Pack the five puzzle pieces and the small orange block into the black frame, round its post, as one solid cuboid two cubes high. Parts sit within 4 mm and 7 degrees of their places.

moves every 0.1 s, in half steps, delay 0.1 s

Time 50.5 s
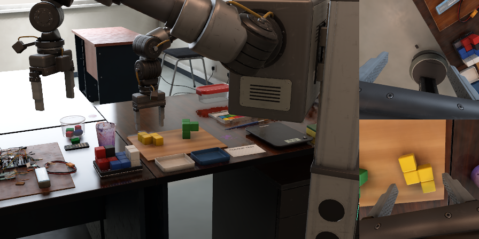C519 R471637635500600500413500450083e519542661 L419580523500600500541500591110e447495470

R502536498
R500536498
R502534500
R502528502
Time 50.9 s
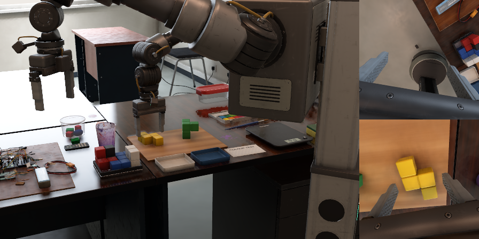C519 R471645634500600500413500450083e518547659 L419580523500600500541500591110e447495470

R500520500
R500514500
hold
hold
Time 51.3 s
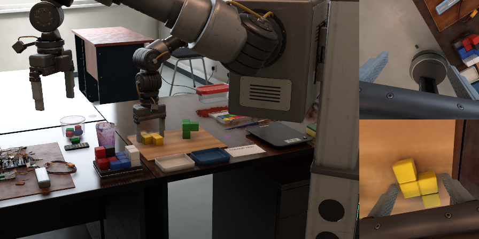C519 R471649635500600500413500450083e518549659 L419580523500600500541500591110e447495470

R500498500500500500460
R500498500500500500460
R500500498500500500460
R500500498500500500460
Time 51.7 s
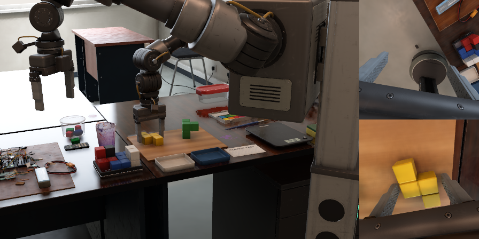C519 R471649635500600500413500450064e518549659 L419580523500600500541500591110e447495470

R500500500500500500460
R500500500500500500490
R500500500500500500490
R500500500500500500490
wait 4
R502484500
R500468500500502500500
